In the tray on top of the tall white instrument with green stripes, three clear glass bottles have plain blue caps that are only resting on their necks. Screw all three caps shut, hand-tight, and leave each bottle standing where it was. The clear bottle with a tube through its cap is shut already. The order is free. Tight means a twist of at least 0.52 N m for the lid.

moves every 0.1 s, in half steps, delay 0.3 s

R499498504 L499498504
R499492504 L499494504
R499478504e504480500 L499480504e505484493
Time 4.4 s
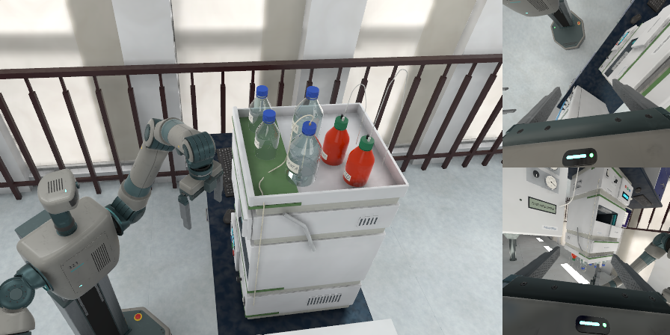C544 R426794335568507573427502568128e336856314 L473737440500600500560500580128e433712503

R499460504e504462500 L499462504e505466493
R499442504e504444500 L499444504e504450491
R499436504e505438498 L498434506e504446489
R499436504e504438500 L498436506e504444489
R499446504e501446503 L499446504e505444498
R499464504e501464503 L499466504e504458500
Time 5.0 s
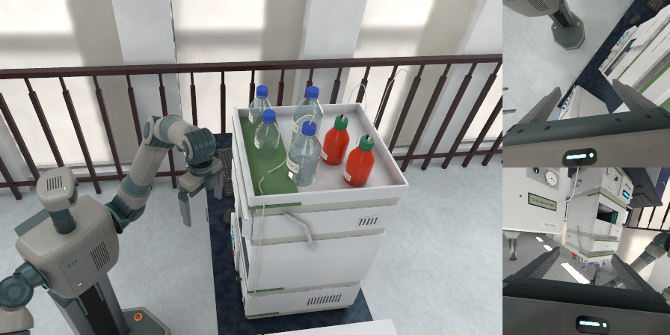C544 R426789335568507573427502568128e336851314 L473733440500600500560500580128e433708503

hold
R500494504
hold
hold
hold
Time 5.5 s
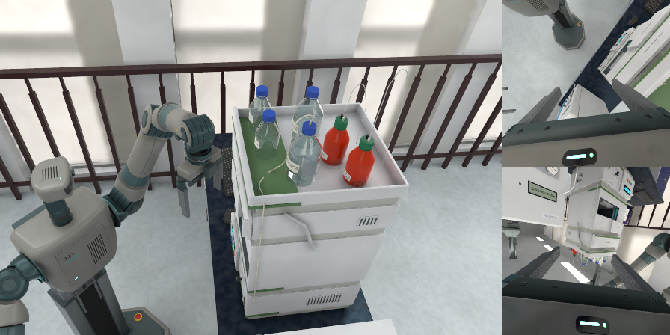C544 R426780335568507573427502568128e336842314 L473723440500600500560500580128e433698503

hold
R500494511494500498500 L499498504500474500500
R501488520489500496496 L499498504500446500500e505502493
R504480534478498491500 L499500504500408500500e507504494
R507472548468498489497 L500500506500382500500e509504495
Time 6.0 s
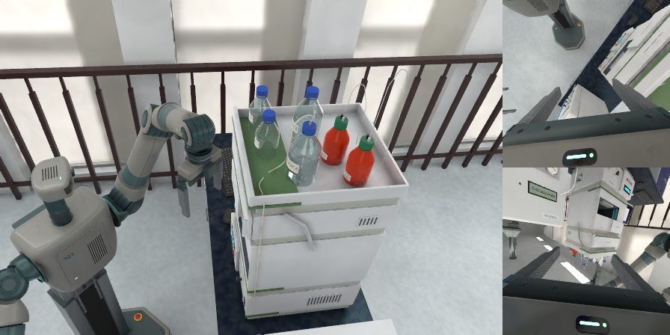C544 R426780335568507573427502568128e336842314 L473723440500600500560500580128e433697503

R511466560458496486500 L500500506500364500500e507504494
R512460567453496483496 L500498506498356499500e504502495
R511460569453494483500 L498498506498352499500e505502493
R511458569453492483497 L499498504498352499500e505504493
R510460568453492483500 L499498504500350500500e507504492
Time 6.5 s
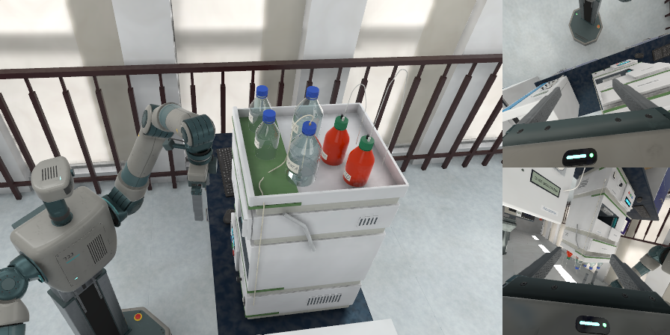C544 R427775342568516572426519565117e339837312 L473723440500600500496500600128e433697503

R510458566453490483497 L499500504500352500500e507502492
R510458566453488483500 L499500504500352500500e507502494
R512460567452486485497 L499500504500354500500e505502493
R510458568452486485500 L499498504498360499500e505502493
R510458568452484485496 L499498504498372499500e505502493
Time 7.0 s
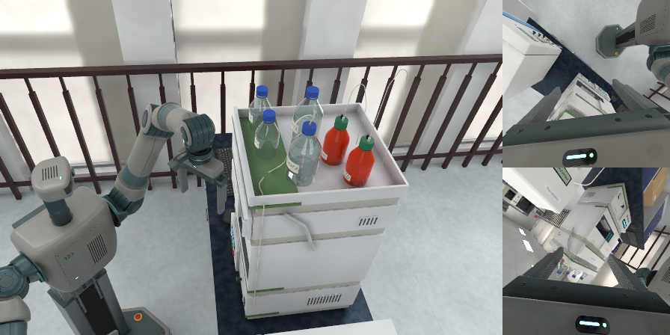C544 R430768355567531568427547550111e348825310 L473723440500600500412500548128e433698503

R510460568454484486500 L498498506498392499500
R510460566454482486497 L498498506498414499500e506502496
R508460566455480489500 L498496506494442493500e506502513
R508458566455480489497 L499494508488462487495e509504536
R510458566455478489500e536398518 L503490514483476478500e507506565
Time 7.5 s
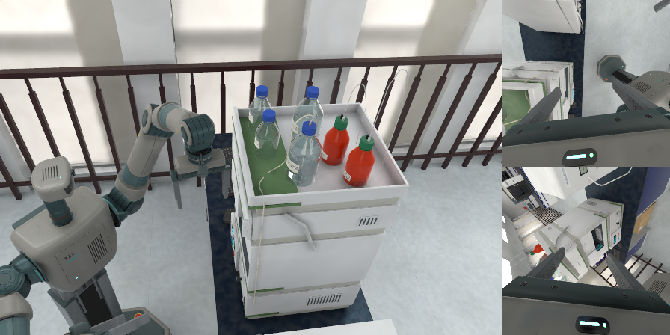C544 R432761367564545563429565526104e360808311 L473723440500600500406500467128e433697503

R510458568455476489497e529394520 L506486524478478470500e507510587
R508456568457476489500e521392523 L508484535475478464500e512516601
R506458567456474491497e519390527 L509482547474478464495e515524609
R507458565458474492500e517390533 L517480560472478463500e530538615
R509458564458472492496e510386534 L524480574472476463497e544554616
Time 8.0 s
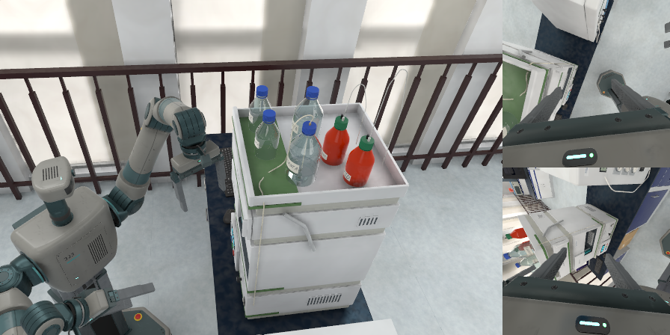C544 R435752381559560555433574490095e369789315 L474722442513599492421505438123e433698512

R509458564460472493500e519394544 L533482591472476463500e557570617
R509458564459470495497e517394550 L540482606474476464497e560582614
R507458563459470495500e509390553 L545482621474478464500e559590612
R507458565461468495497e507390559 L547482632475478464500e554596608
R505458564461468495500e503390563 L549482638475478466500e548598601
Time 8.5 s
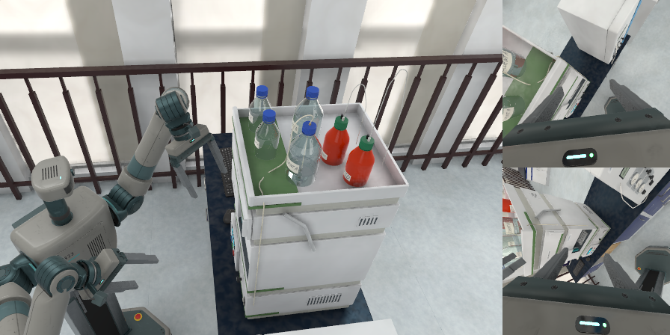C544 R437744393553572546442570457085e372766322 L478718455540589479435512425112e438706536

R505456562462466498497e508398572 L550484640476478467497e543600592
R506456561462466498500e504398577 L551486638478478470500e538602584
R507458559464466499496e501400584 L553488637479478470500e532602577
R506458561466464499500e501406589 L556488636480478469500e528604569
R504458560465464501500e498408596 L557488632478478468500e532610560
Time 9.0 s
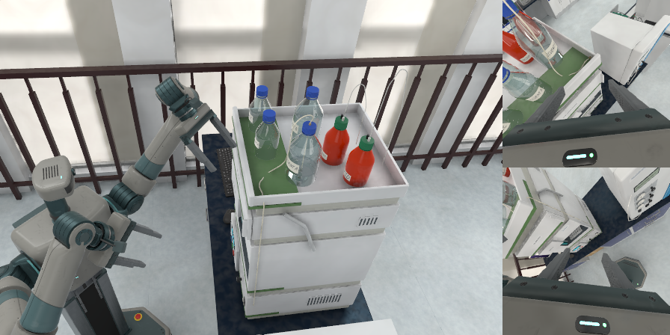C544 R439737405546581537455557431079e374744334 L488716479562574472448511415109e448725559

R504456560467462502500e496408604 L558488626477478465500e539612548
R503458557467464502495e491412608 L556490615477478465500e541612538
R503460553471466502500e491424604 L548492590478478468500e535596527
R501466546476472501500e492438596 L538494562481480473500e525576518
R500474532482478502500e494456575 L524494533485486479500
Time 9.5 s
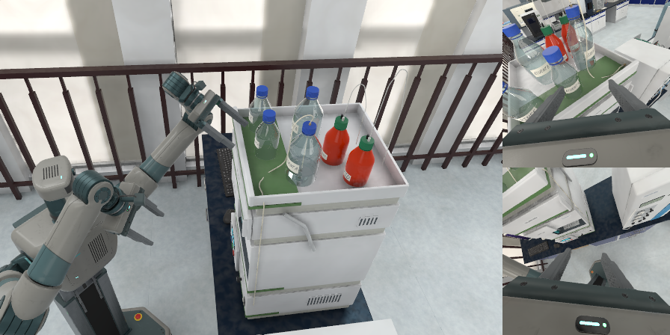C544 R441728419536590525477534409070e374725352 L501713508581551473465506407109e455746573

R496482520488486502500e497470557 L512494513491490486500
Re499482534 L503496503495494491500
R495494502 L499496497
hold
hold
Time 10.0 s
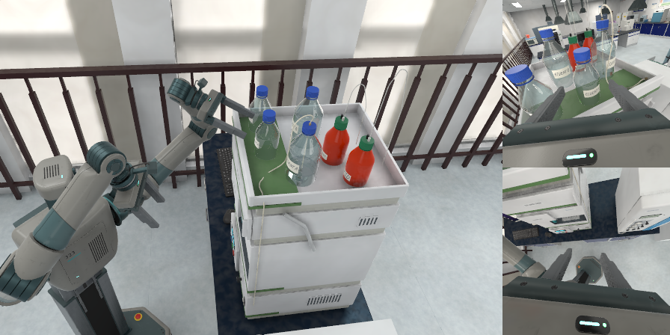C544 R442722427530594517493520402070e372712369 L508713519591534477476500403109e460760577

hold
hold
hold
hold
R492496499 L490496498
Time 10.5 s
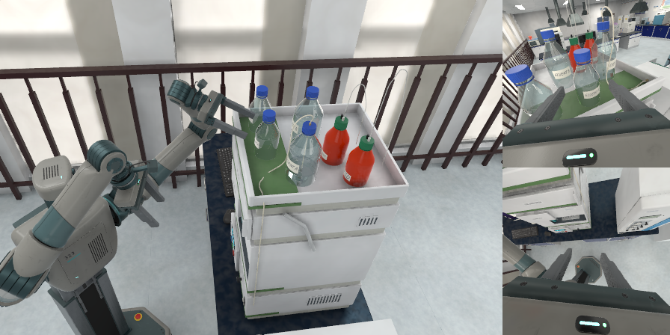C544 R442722427530594517494520402070e371711371 L509713519592533478477500403109e460761577

R490496498 L488494497
hold
L492496499
hold
hold
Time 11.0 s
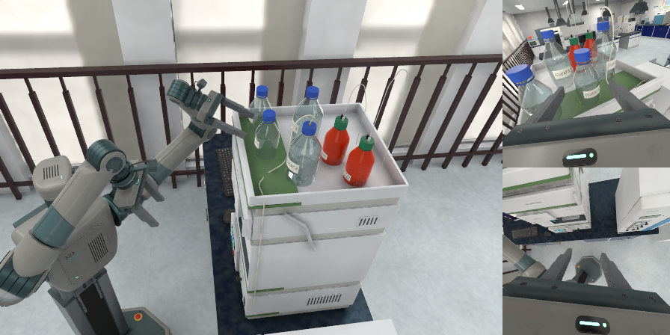C544 R442722427530594517494520402070e371711371 L508713519592533478476500403109e460761577

L514504497
L535512494
L565522487
L588532483501500498500
L596534480
L589532481
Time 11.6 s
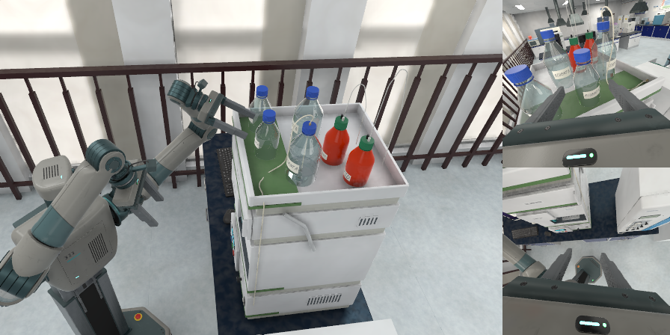C544 R441722427530594517494520402070e371711371 L510713519592533478476500403109e460762577

L564522485
L541514488
L520506493
hold
hold
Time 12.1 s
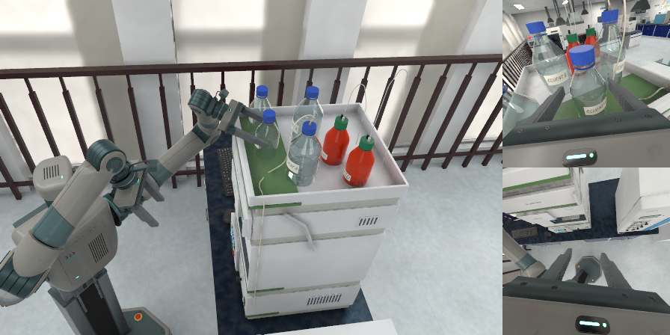C544 R442722427530594517494520402070e371711371 L528720515592533478476500403109e463767576

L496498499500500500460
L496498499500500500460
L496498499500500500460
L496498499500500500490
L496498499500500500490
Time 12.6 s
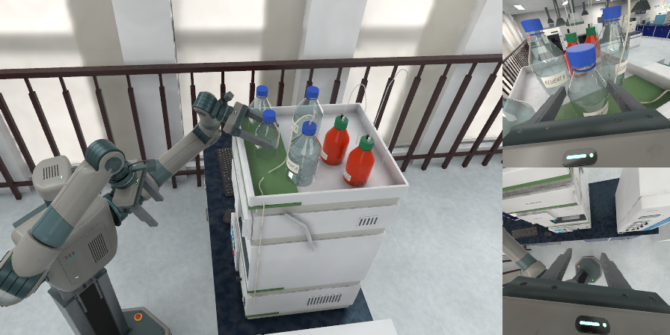C544 R441722427530594517494520402070e371711371 L531721514592533478476500403087e463768576

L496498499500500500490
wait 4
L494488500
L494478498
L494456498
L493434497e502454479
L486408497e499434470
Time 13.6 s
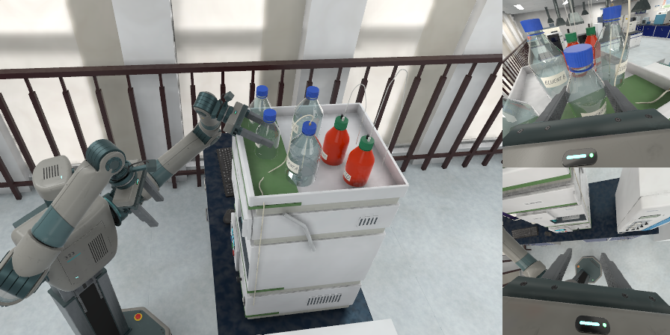C544 R442722427530594517494520402070e371711371 L531720514592533478476500403083e463768576

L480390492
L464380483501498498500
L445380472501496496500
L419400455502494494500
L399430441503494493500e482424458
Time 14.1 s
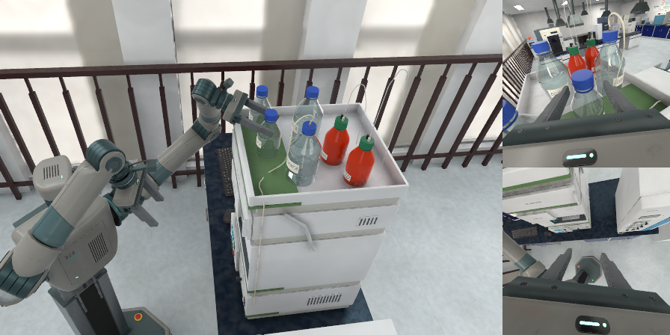C544 R442722427530594517494520402070e371711371 L530708514592533477476500403084e464758571

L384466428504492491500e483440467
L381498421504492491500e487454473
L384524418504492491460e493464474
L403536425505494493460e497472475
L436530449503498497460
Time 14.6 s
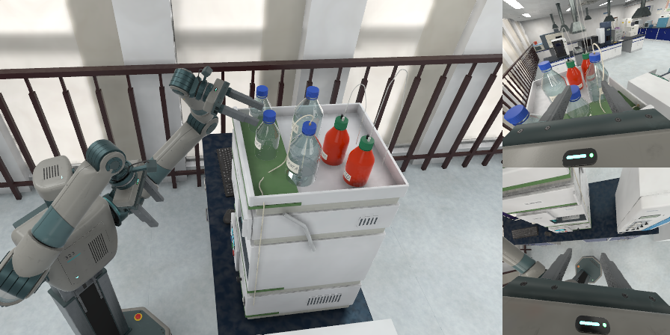C544 R442722427530594517494520402070e371711371 L513690504594530482480502402073e461741562

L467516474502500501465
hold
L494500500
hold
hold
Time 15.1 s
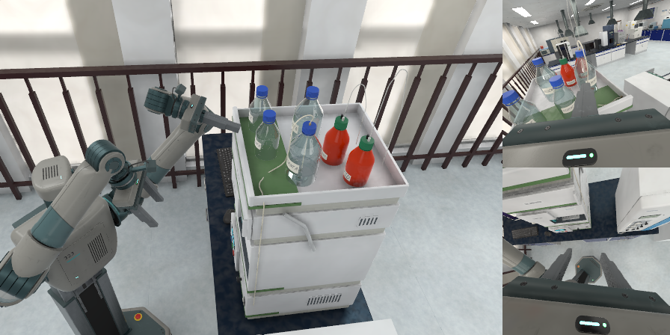C544 R441722427530594517494520402070e371711371 L499695492595526485483505402000e460735558

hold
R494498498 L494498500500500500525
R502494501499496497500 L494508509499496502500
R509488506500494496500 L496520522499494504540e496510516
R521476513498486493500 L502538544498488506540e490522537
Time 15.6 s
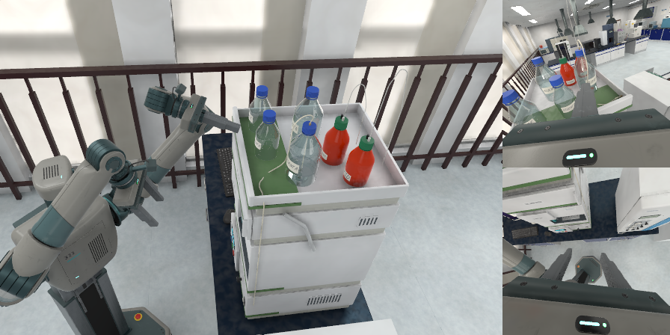C544 R441722427530594517494520402070e371711371 L499695492595527485483505402000e460735558

R530468516497482490500 L510552566497484507540e483532554
R534464518496478488500 L521562583496482509540e485546561
R532466517494480487500 L531562590496484509522e492556559
R523472511496484490500 L537556581496486509500e498558549
R515480506497490492500 L537546569496488509500e501550537
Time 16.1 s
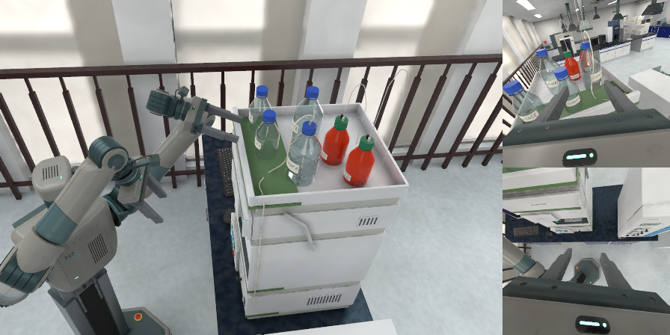C544 R445718428532593519502519402070e373711374 L500702499595530491490503401102e458738562

R506488500500494496500 L529532546497488507500e501534524
L519520529498490506500e499518514
L507508514
hold
hold
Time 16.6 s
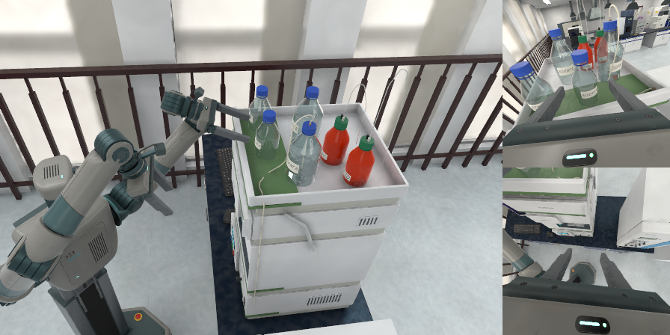C544 R450714431535591520512517402070e375710381 L508712514594535499499500400109e457748572

hold
hold
hold
hold
hold
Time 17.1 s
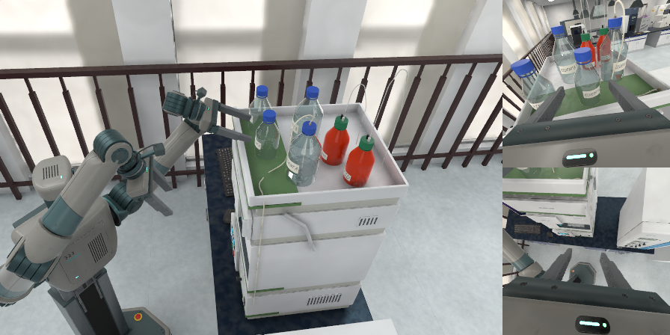C544 R450714431536591520512517402070e375710381 L509713515593536501501500400109e457749573

L493496495
hold
hold
hold
L513504501
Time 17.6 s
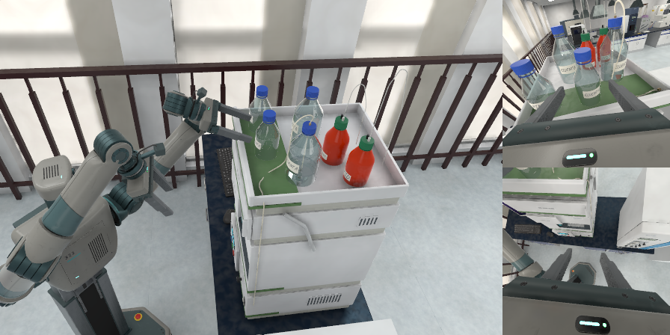C544 R450714431536591520512517402070e375710381 L509713515593536501501500400109e457748573

L532512500e522524494
L565524500500498500500
L588532500
L594536501
L585532502
L562524501
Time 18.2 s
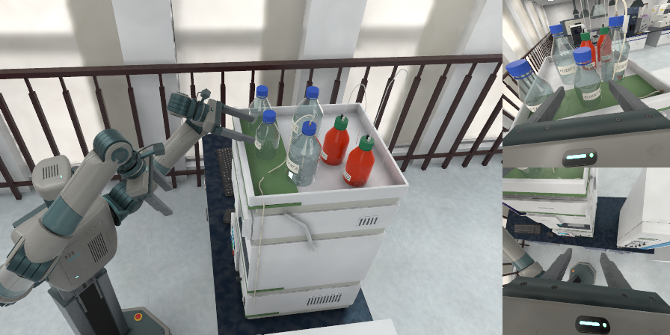C544 R450714431536591520512517402070e375710381 L513715515593536501501500400109e459751572

R492498499 L540514501
L519506501
hold
L498498499
L496498499500500500460
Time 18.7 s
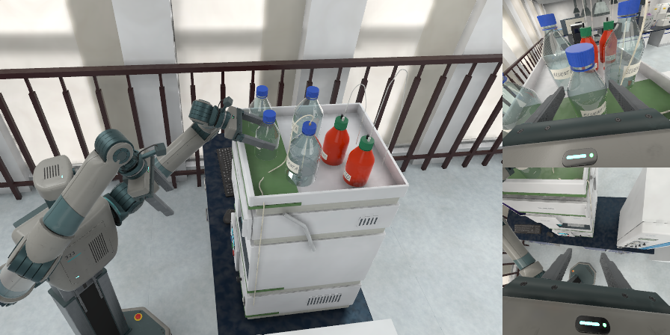C544 R451714431535591520512517402070e375710381 L530721515593537502502500400109e463757572

L496498499500500500460
L496498499500500500460
L496498500500500500490
L496498500500500500490
L496498500500500500490
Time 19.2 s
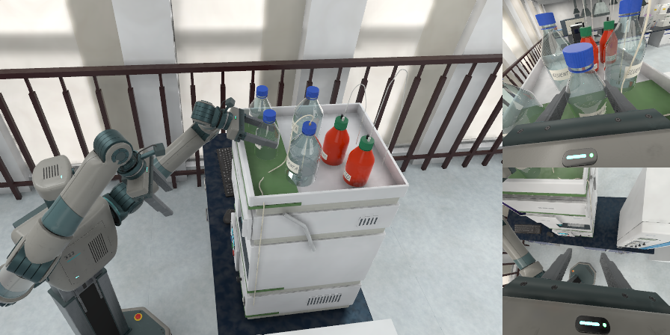C544 R450714430536591520512517402070e375710380 L531721515593536501502500400081e463758572

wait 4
L496490499
L494478498
L494458498
L493438497
L487412495e491442473
L482394491501502498500e486428464
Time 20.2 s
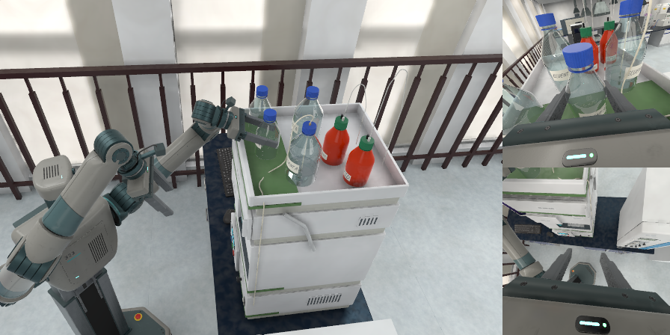C544 R451714431536591520512517402070e375710381 L532720515593537501502500400082e463758572

L469380481e481416456
L454380469501504498500e479414451
L431396451501506498500e478420453
L412424433501508498500e478430457
L398460421501508496500e483448467
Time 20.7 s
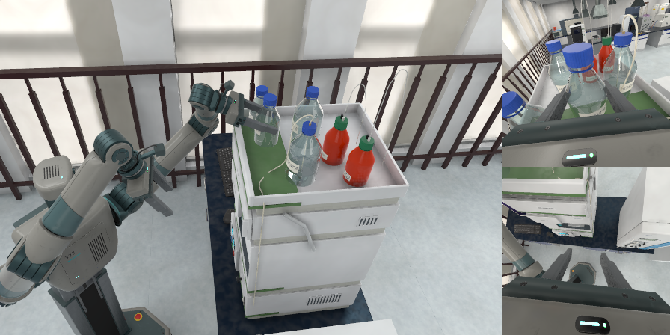C544 R450714430536591520512517402070e375710380 L529703514593537501501500400082e461746566

L392490414504508495500e487462473
L391516412504508495500e492474477
L393534411504508495500e495478479
L399546413504508495500e495478479
L403554412505506493500e488474480
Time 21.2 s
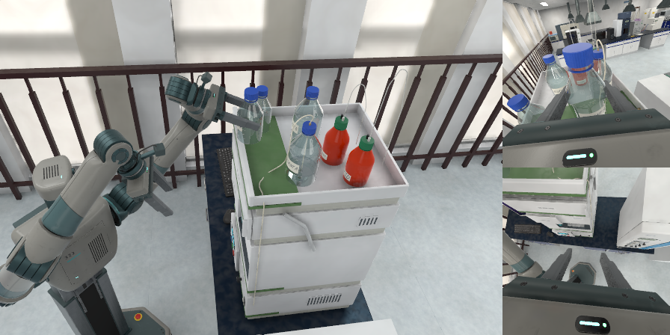C544 R450714430536591520512517402070e375710381 L513692500594535496496501400082e457732558

L408560412507504492500e483468478
L412566412508502490500e480464475
L417572411509502488500e479458466
L423576412507500488500e478454457
L431580413508498486500e476448445
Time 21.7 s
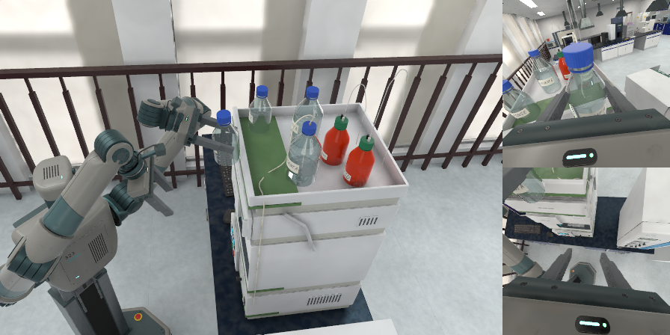C544 R451714431535591520512517402070e375710381 L496701484595531494492505400082e455727554

L441584414509496482500e476442430
L454590415510494480500e473438416
R496498500 L463594414511494478500e469436399
R502500507 L474600419511492478500e467436384
R510500517 L483600424509492478500e465440370
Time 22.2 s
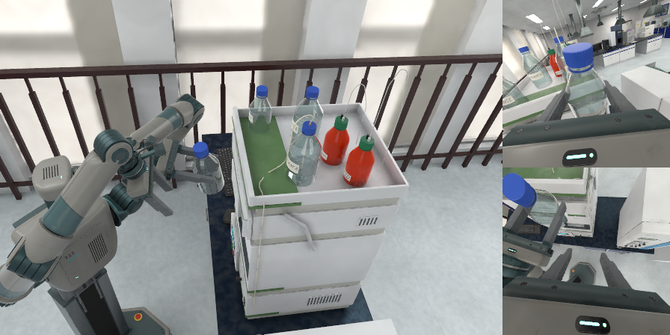C544 R450714431535591520512517402070e375710381 L481716467598521496494511401082e450717545

R524500531 L491592436508492480500e468450369
R534502539 L496580449507494483500e473464378
R532502539 L499562465504496489500e480478404
R524502531 L498542478e487488430
R512500520 L496522488501498496500e495494459
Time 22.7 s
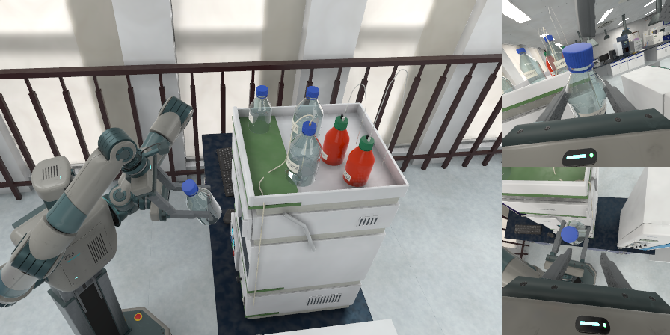C544 R453714433535591520512517402070e377710384 L477737449600504503502518402082e443704522

Le500498478
hold
L493498497500500500500
hold
L496498500
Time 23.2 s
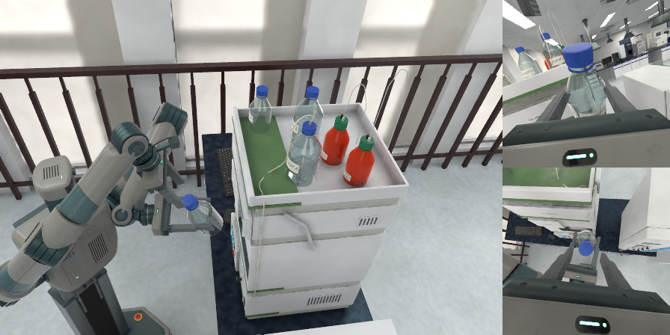C544 R458714438535591520512517402070e380711392 L478745446600499505505520402082e439701508

hold
hold
R495498502 L497496503
R495498502
hold
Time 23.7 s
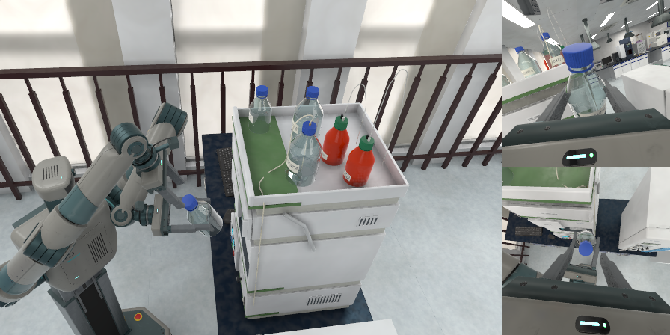C544 R458714438536591520512517402070e380711392 L478745446600500505505520402082e440701508

hold
L496498500
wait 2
R502518505
R512538509
R523560513
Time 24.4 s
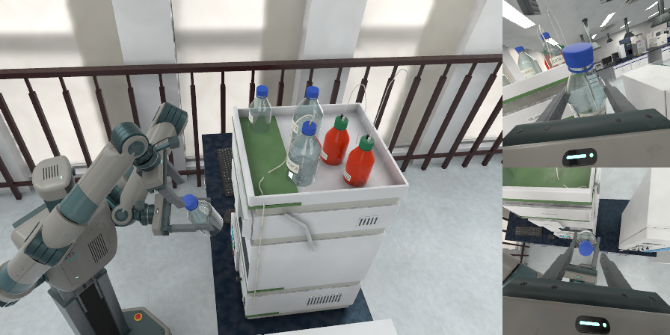C544 R458714439536591520512517402070e380711393 L478745446600500505505520402082e440701508

R526570515
R523562513
R515548512
R506526507
hold
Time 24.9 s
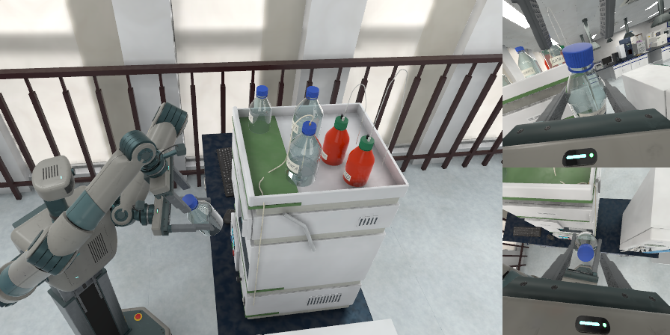C544 R461722440536591520512517402070e383714388 L478745446600500505505520402082e440701508

hold
R494498500500500500460
R494498500500500500460
R496498500500500500477
hold
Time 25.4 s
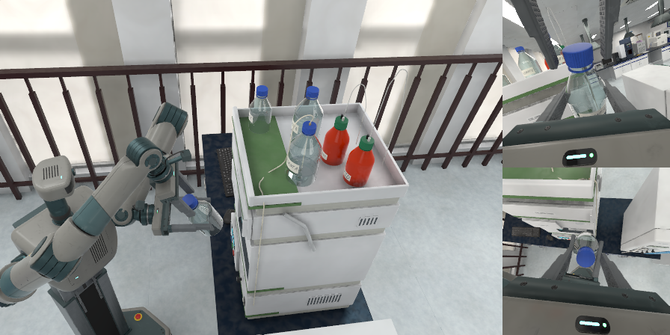C544 R464729442536591520512517402067e385716386 L478745446600500505505520402082e440701508

R494498498500504500500
R494498500507520503500
R494498500518544509500
R494498498532580517500
R494498498542608523500
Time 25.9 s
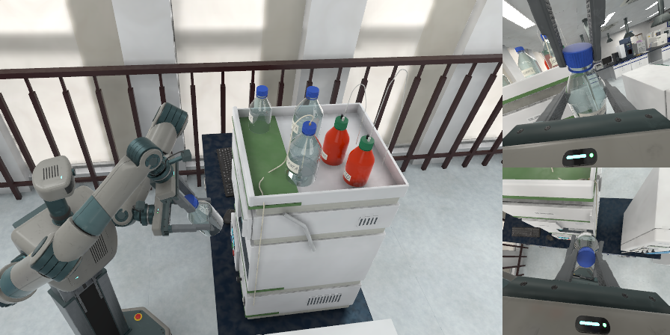C544 R464729442536591520511517402041e385716386 L478745446600500505505520402082e440701508

R494498498549626528500e482484508
R494498500551634529500
R494496500553636530500
R494496500554638528500
R496496500554638528500
